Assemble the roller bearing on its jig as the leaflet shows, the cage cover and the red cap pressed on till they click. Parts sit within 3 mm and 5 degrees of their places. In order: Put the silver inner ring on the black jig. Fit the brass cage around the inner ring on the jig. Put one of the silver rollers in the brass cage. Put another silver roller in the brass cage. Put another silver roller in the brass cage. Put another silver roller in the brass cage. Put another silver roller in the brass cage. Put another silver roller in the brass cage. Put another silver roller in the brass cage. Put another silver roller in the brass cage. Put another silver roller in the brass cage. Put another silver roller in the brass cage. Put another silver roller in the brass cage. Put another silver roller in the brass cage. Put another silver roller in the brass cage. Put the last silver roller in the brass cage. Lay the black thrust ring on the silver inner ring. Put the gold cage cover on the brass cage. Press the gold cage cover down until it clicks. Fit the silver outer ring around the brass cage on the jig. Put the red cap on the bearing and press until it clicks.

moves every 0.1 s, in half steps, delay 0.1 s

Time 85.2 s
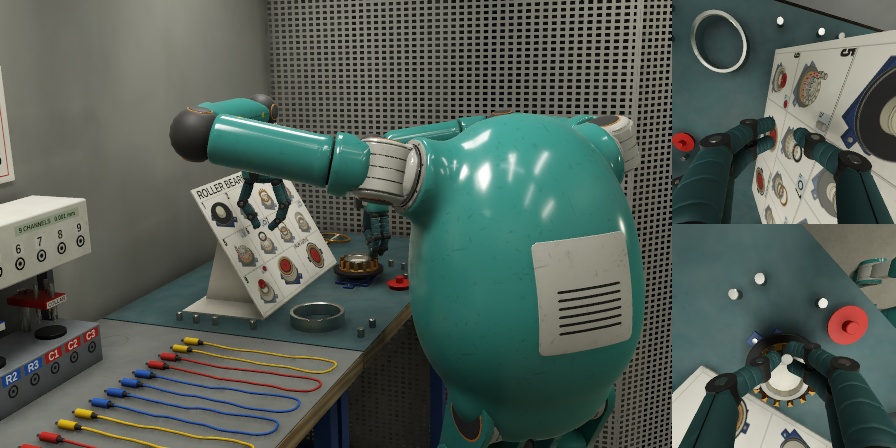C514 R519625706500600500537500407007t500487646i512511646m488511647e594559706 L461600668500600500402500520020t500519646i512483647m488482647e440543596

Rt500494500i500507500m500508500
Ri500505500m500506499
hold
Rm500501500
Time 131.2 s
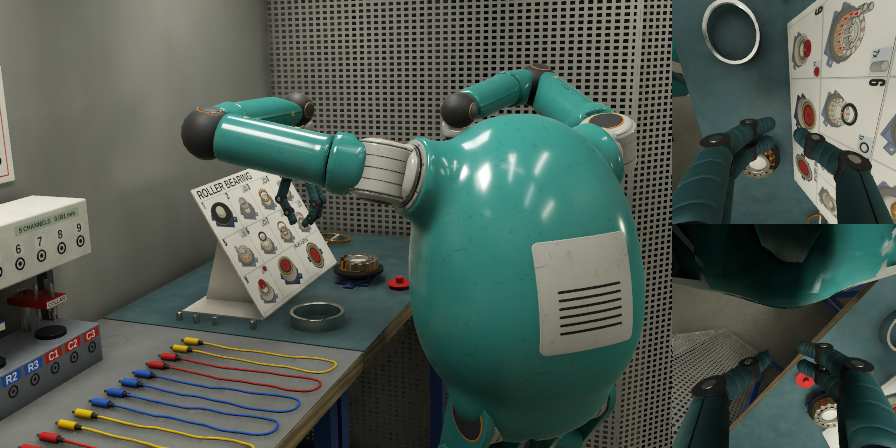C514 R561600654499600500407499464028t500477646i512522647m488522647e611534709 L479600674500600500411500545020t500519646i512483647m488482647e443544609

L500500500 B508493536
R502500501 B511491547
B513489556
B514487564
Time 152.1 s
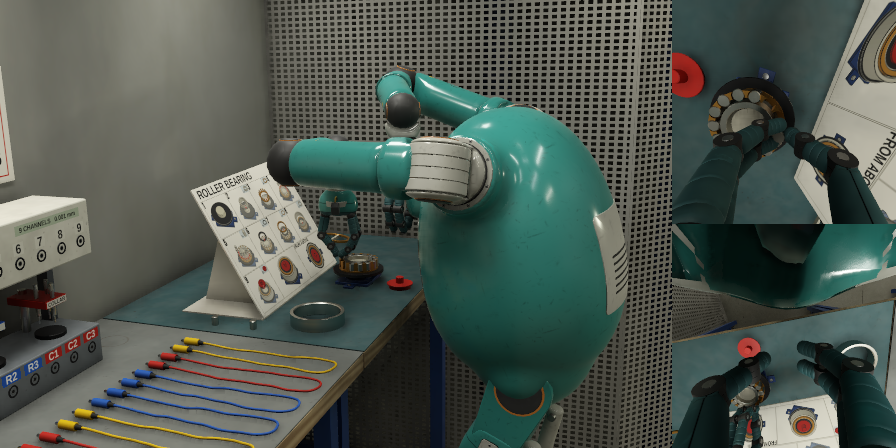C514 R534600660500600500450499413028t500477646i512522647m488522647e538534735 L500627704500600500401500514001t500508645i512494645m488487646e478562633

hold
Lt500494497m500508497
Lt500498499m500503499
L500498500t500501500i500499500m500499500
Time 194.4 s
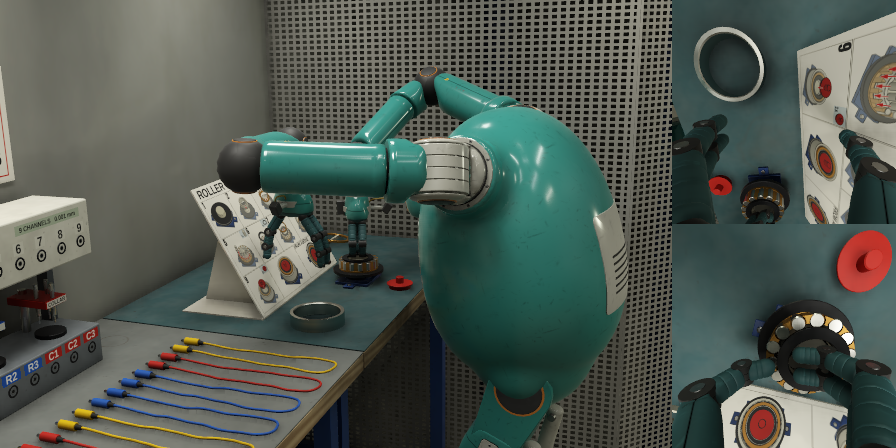C514 R510630709500600500498500400013t500485630i512515631m488515630e558537754 L477616659501600500413501549123t500571646i512431647m488430646e461555586

R501500498t500505500i500495500
Rt500499500i500495500m500501500
Rt500500499i500498499m500498499
R500500500t500503497i500497497m500496497
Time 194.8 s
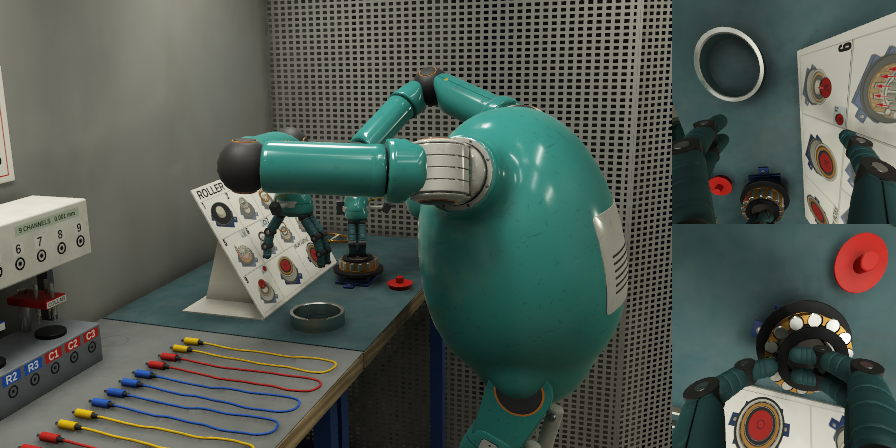C514 R510630709500600500498500400011t500485630i512512632m488514631e558537754 L477616659501600500413501549123t500571646i512431647m488430646e461555586

Rt500506496i500496497m500494497
hold
Rt500506497i500494497m500494497
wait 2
Rt500506498
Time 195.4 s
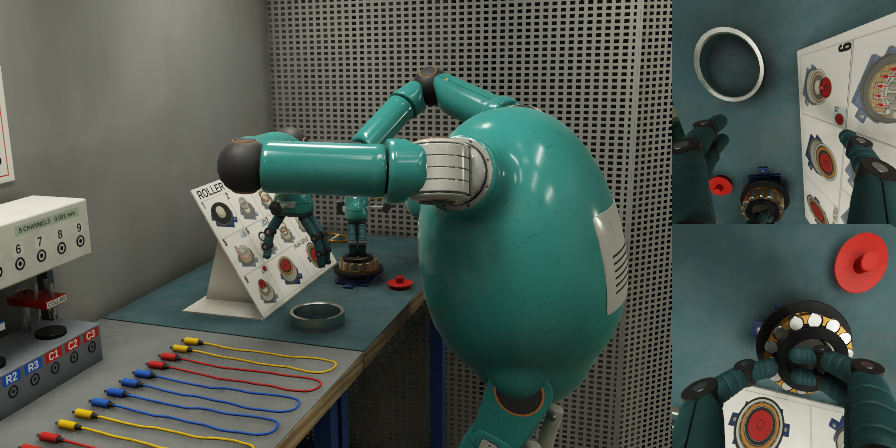C514 R510630709500600500498500400010t500486629i512513631m488513631e558537754 L477616659501600500413501549123t500571646i512431647m488430646e461555586

R501498503
hold
R501500503
hold
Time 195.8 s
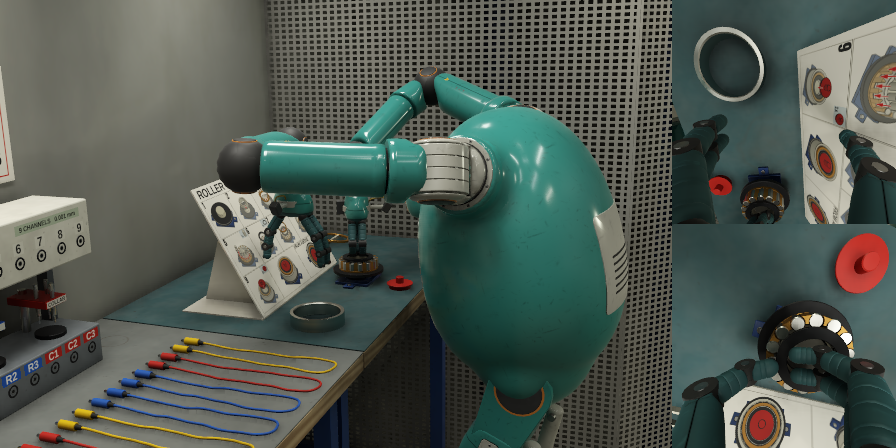C514 R510630710500600500498500400010t500486629i512513631m488513631e559537754 L477616659501600500413501549123t500571646i512431647m488430646e461555586

R502502501
hold
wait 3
R500500500t500504498i500495498m500495498
Rt500501499i500498499m500498499
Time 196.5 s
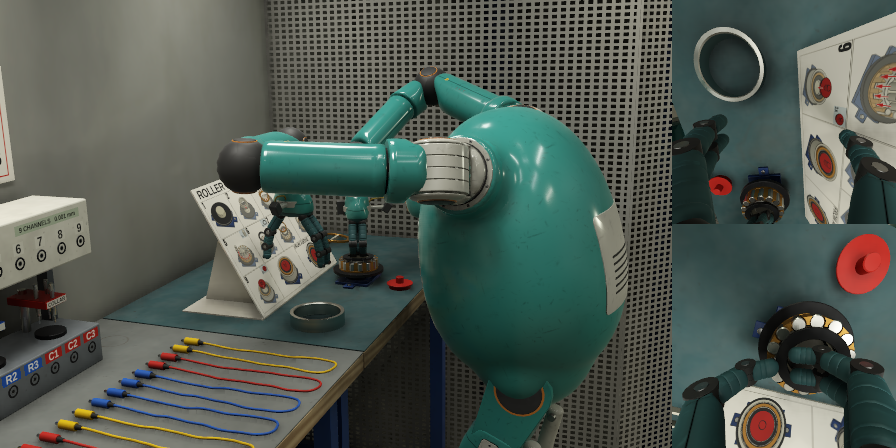C514 R510630710500600500498500400009t500486629i512512631m488513631e559537754 L477616659501600500413501549123t500571646i512431647m488430646e461555586

Rt500499500i500501500m500501500
Rt500498500i500502500m500503500
Rt500496500i500504500m500504500
Rt500497500
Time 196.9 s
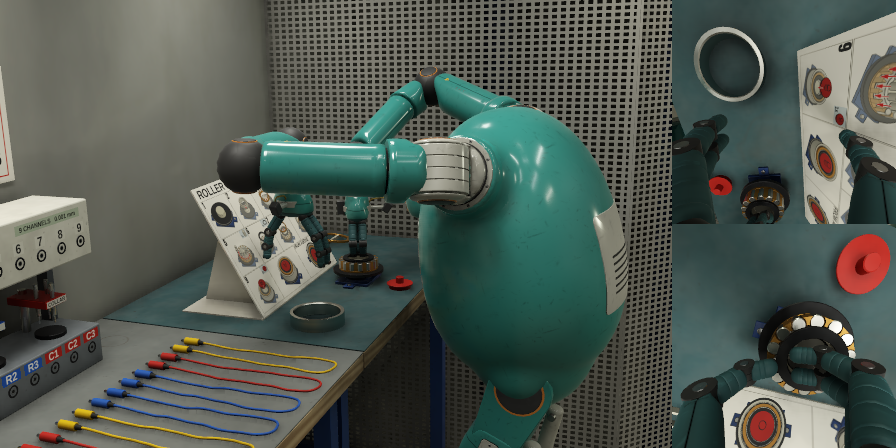C514 R510630710500600500498500400014t500484629i512514631m488515631e559537754 L477616659501600500413501549123t500571646i512431647m488430646e461555586

Rm500501500
hold
Ri500500499
R499500502
R500500504
hold
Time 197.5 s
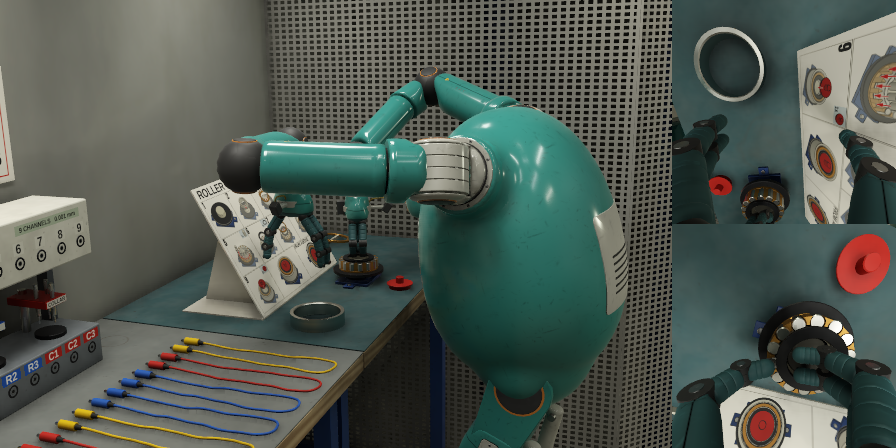C514 R510630710500600500498500400017t500482629i512516631m488517631e559537754 L477616659501600500413501549123t500571646i512431647m488430646e461555586

hold
hold
R500486500
R499474502500502500500t500499500i500501500m500501499
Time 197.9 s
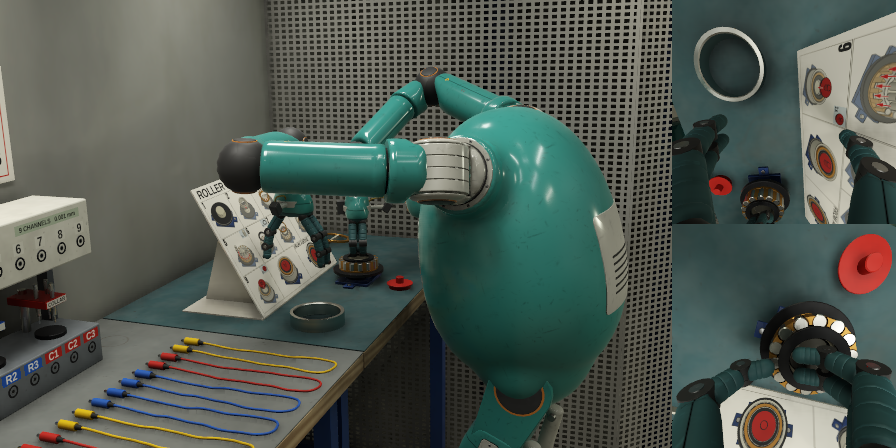C514 R510628710500600500498500400017t500482629i512516630m488517631e560536754 L477616659501600500413501549123t500571646i512431647m488430646e461555586

R498474514500514500500e513480501
R497482530500528500500i500501500m500501500
R497490545500536500500
R496496556500536500500
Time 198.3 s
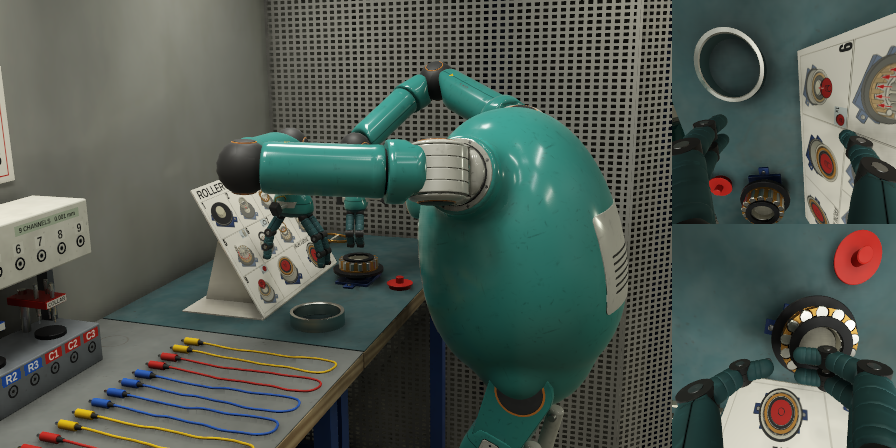C514 R509625716500600500480500402019t500481629i512517631m488518631e564533756 L477616659501600500413501549123t500571646i512431647m488430646e461555586

R496502560500536500500
R497504563500536500500
R496506565503536499500
R496506565503536499500e516504508
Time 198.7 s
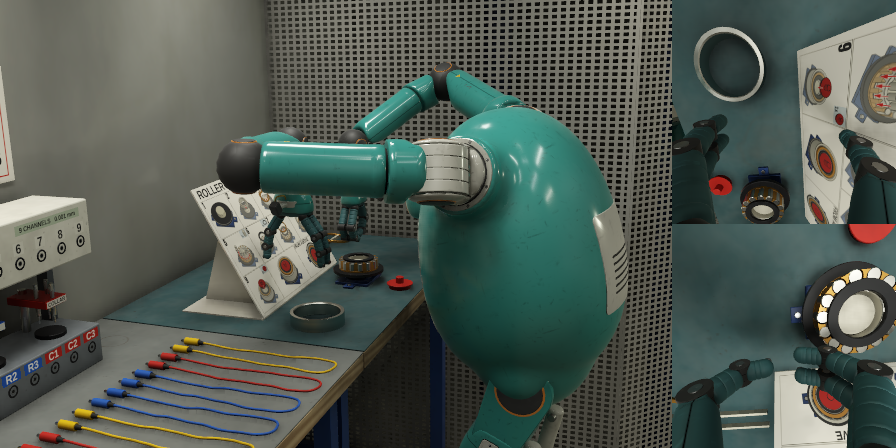C514 R509626730500600500454500411019t500481629i512517631m488518631e569535759 L477616659501600500413501549123t500571646i512431647m488430646e461555586

R496506562500536500500e517500506
R496506562500534500500
R496506565500534500500
R496506565502536501500
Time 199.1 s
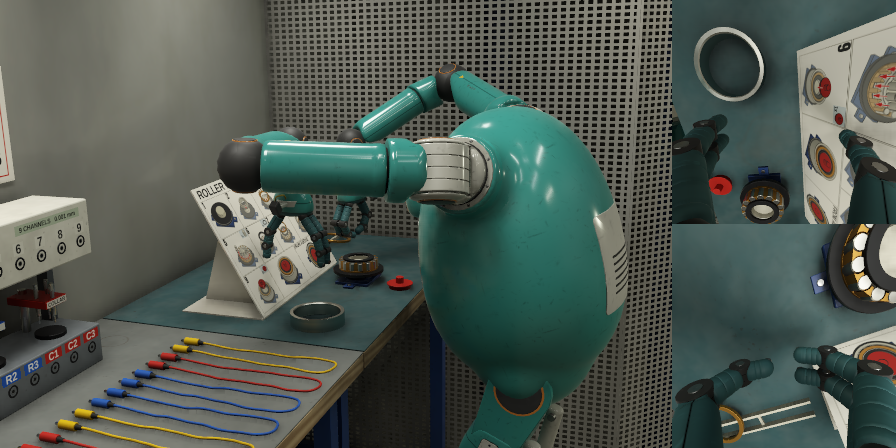C514 R508627744501600499432500426019t500481629i512517631m488518631e573536760 L477616659501600500413501549123t500571646i512431647m488430646e462555586

R496504562502536501500
R496506562500536500500
R496506562500536500500
R497506563502536501500e499506502
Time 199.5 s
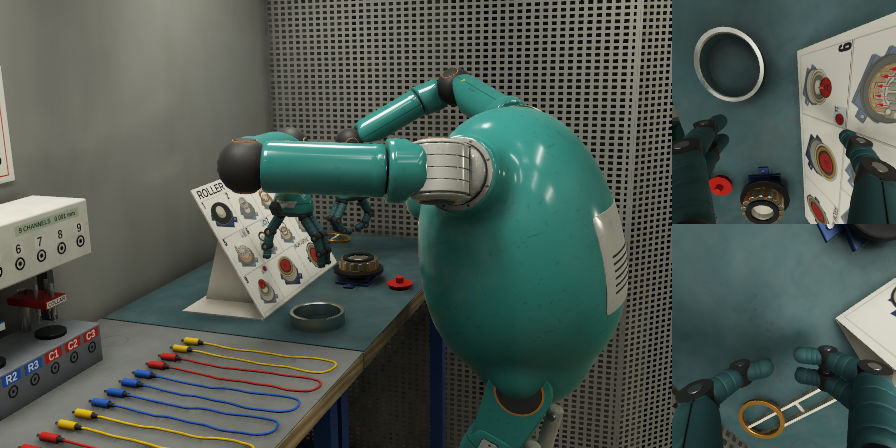C514 R506628759500600499413500451019t500481629i512517631m488518631e574539762 L477616659501600500413501549123t500571646i512431647m488430646e461555586

R496506565502534501500e496506500
R495504564502534501500
R497506563501536498500
R496508562500536500500
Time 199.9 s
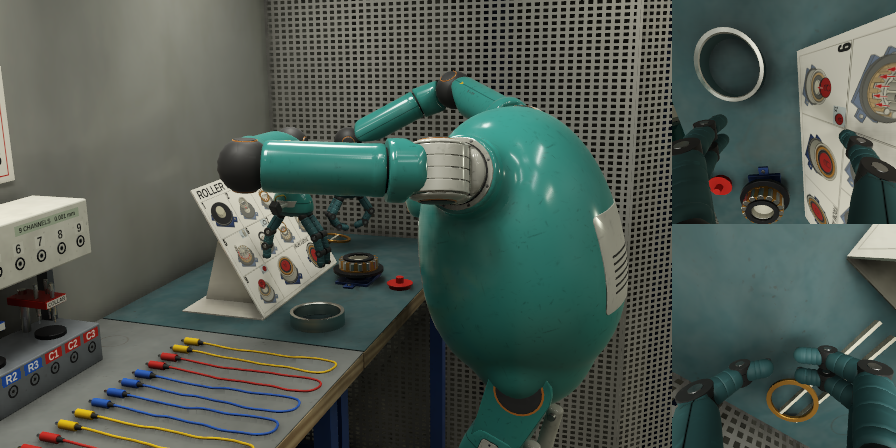C514 R506629771501600500404501473019t500481629i512517631m488518631e573541762 L477616659501600500413501549123t500571646i512431647m488430646e462555586

R495506559502536501500
R496506556502536501500
R496506551502534501500
R497508545500534500500
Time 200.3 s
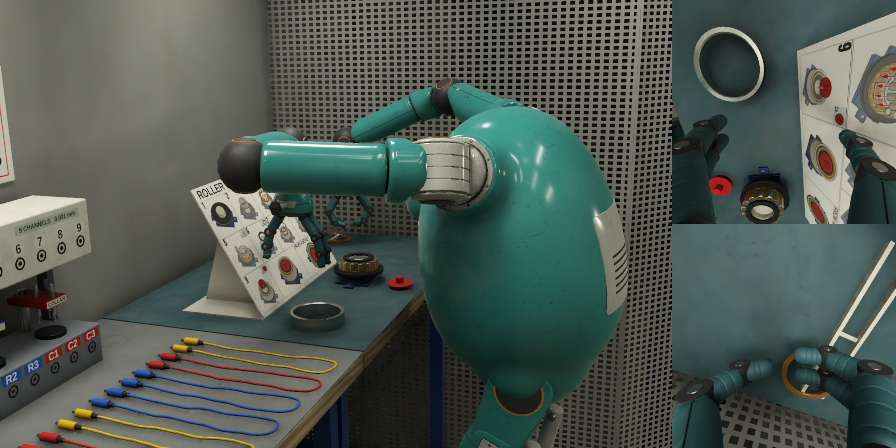C514 R505631784500600500400500500019t500481629i512517631m488518631e571545762 L477616659501600500413501549123t500571646i512431647m488430646e462555586

R498508537500536500500e484510497
R499508530502534501500
R499508522502520501500
R500506515
